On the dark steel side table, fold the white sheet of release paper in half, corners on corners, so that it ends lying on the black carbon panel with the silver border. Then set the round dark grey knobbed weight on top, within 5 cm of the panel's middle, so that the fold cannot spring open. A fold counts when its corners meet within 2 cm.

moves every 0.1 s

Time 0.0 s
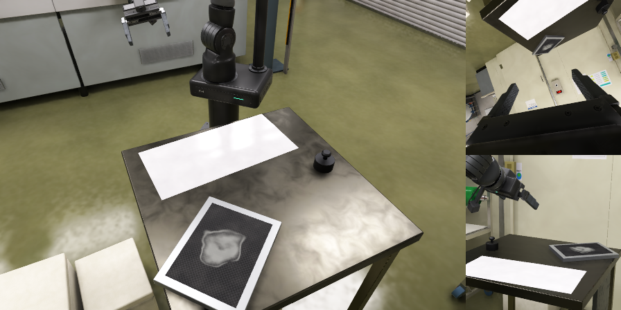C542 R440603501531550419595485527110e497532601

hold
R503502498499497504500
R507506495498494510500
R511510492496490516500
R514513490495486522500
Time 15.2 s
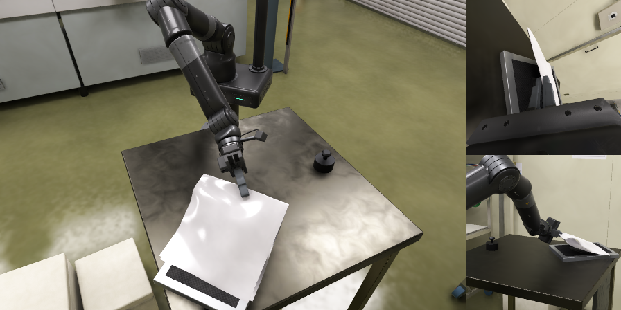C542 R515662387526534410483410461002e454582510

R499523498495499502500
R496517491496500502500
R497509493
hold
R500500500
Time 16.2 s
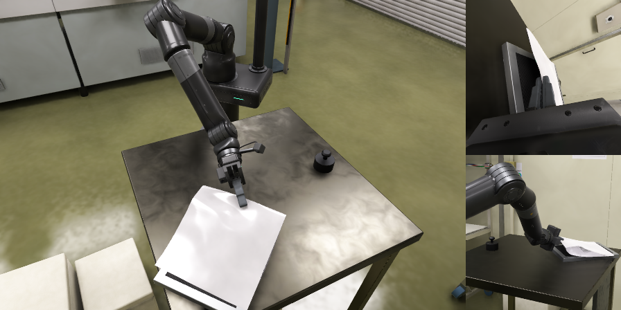C542 R514668385525530408485408465002e452590507

hold
hold
hold
hold
R500500500500500500528
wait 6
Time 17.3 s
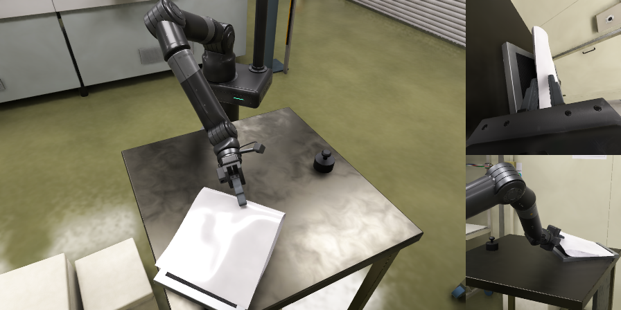C542 R514668385525530408485408465026e452590506

hold
hold
hold
hold
R498500497507500496528
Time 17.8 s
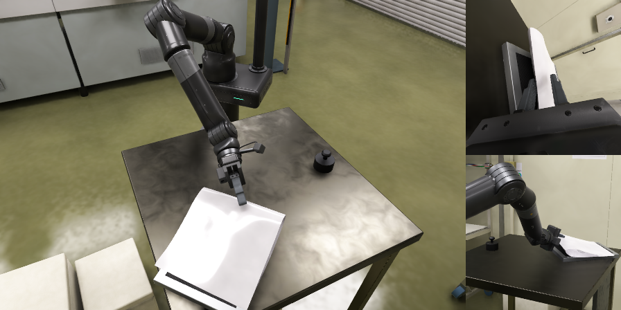C542 R514668385525530408485408465030e452590506

R497502494515500493539
R496502494520500491500
R497502495522500490540
R497502495522500490540
R498501496522500490532
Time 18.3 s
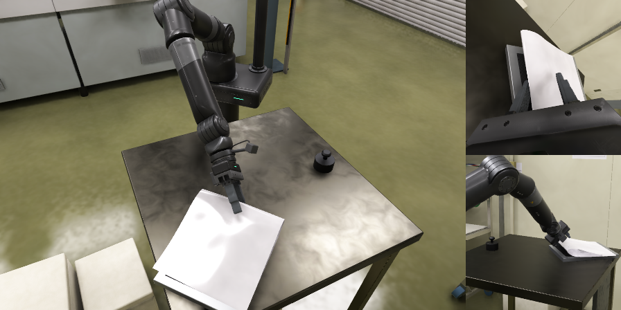C542 R512670382534558426469432433056e460584507

R498494498522500490500
R500485501521500491512
R502474505517501493500e525487503
R506466510513501494496e520481508
R515466519510503495500
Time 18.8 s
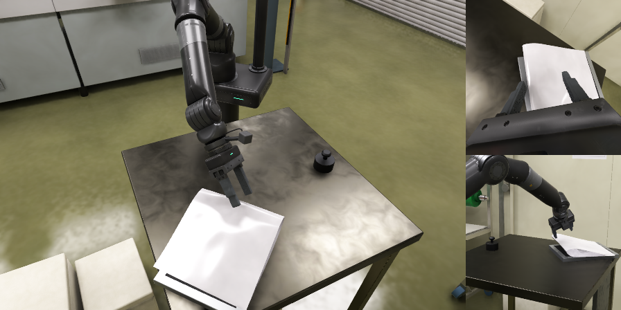C542 R513659384543572445461460417074e473577508

R523472527509505495494
R531479533509507495500
R534486536508509495500
R538491538507510494500
R537494539507510494500
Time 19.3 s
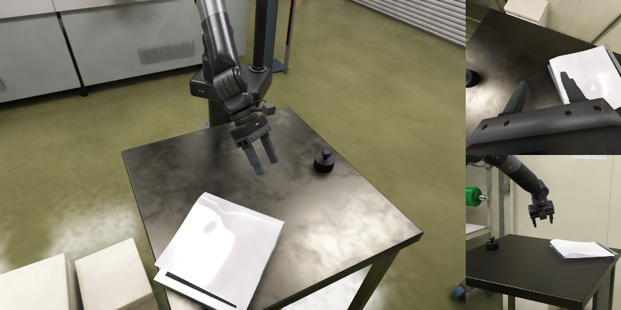C542 R530649402543576451446478419068e483561520

R539495539506510495500
R539496539505510495500
R539498539505510495500
R540499539504510495497
R540500539503510496500
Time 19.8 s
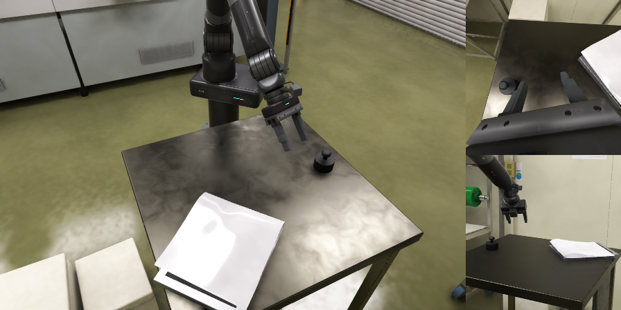C542 R553647425540576449428492431068e496550534

R539502539502510496500
R539504538502510496500
R539507537502510497500
R538514532501510497500
R534523524500509498500
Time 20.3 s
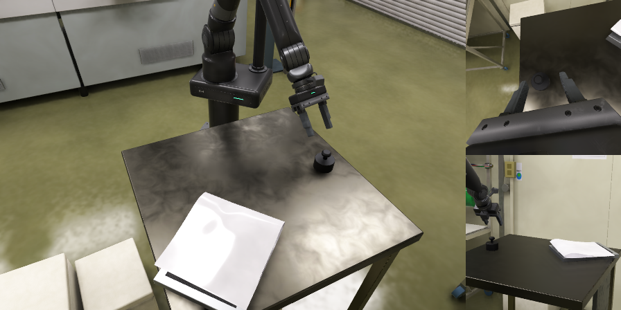C542 R574652445535575444416499446065e514545547

R523532509500505499500
R515536495
R508534486
R508528486
R507522488
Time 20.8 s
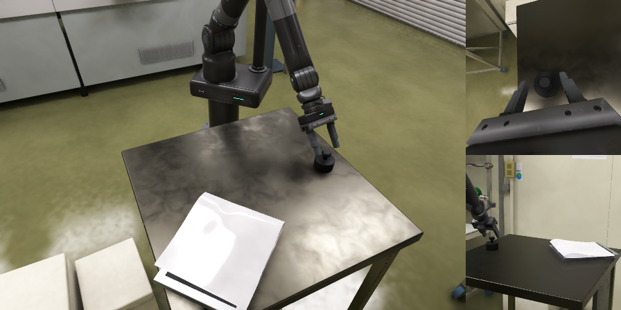C542 R581670441533575443414499448065e523554537

R506517490
R504509494
hold
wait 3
R500500500500500500460
R500500500500500500460
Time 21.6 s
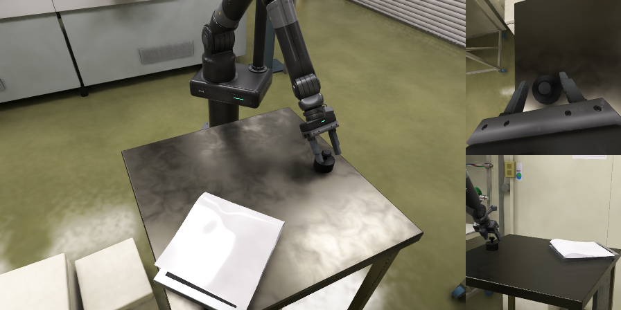C542 R583673439534575443414499448065e524557533

R500500500500500500460
R500499500500500500460
R500499500500500500460
R500500500500500500460
R500500500500500500464
